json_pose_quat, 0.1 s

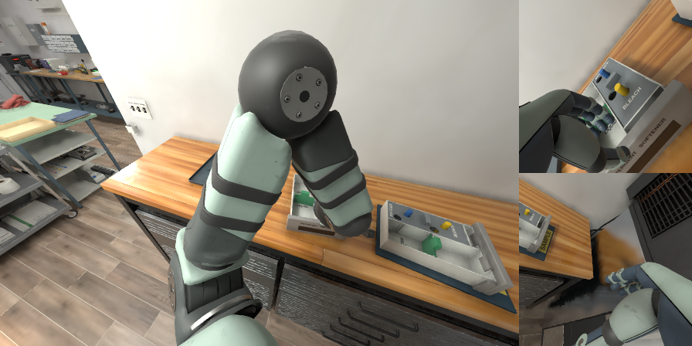R 446 -287 1456, 0 1 -100, 100 0 0, 81, tips 13 -10 103, 18 89 104, 3 90 105, -11 90 102. L 431 261 1129, 8 8 -99, -71 -70 -11, 32, tips 12 -17 104, 18 -61 105, 4 -62 105, -11 -62 103. Base. Head 60 40. Camera 97 73 1584, 38 67 -64, 87 -50 0
{"right": {"position": [0.446, -0.287, 1.456], "rotation": [0.003, -0.707, -0.707, -0.002], "gripper": 0.081, "thumb": [0.013, -0.010, 0.103], "index": [0.018, 0.089, 0.104], "middle": [0.003, 0.090, 0.105], "ring": [-0.011, 0.090, 0.102]}, "left": {"position": [0.431, 0.261, 1.129], "rotation": [0.052, -0.922, 0.384, -0.020], "gripper": 0.032, "thumb": [0.012, -0.017, 0.104], "index": [0.018, -0.061, 0.105], "middle": [0.004, -0.062, 0.105], "ring": [-0.011, -0.062, 0.103]}, "base": [0.000, 0.000, 0.000], "head": [1.050, 0.697]}

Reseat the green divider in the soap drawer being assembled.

{"right": {"position": [0.445, -0.287, 1.456], "rotation": [0.002, -0.708, -0.707, -0.002]}, "left": {"position": [0.430, 0.276, 1.174], "rotation": [0.051, -0.922, 0.384, -0.020], "gripper": 0.036, "thumb": [0.012, -0.014, 0.104], "index": [0.018, -0.065, 0.105], "middle": [0.004, -0.065, 0.105], "ring": [-0.011, -0.065, 0.103]}}
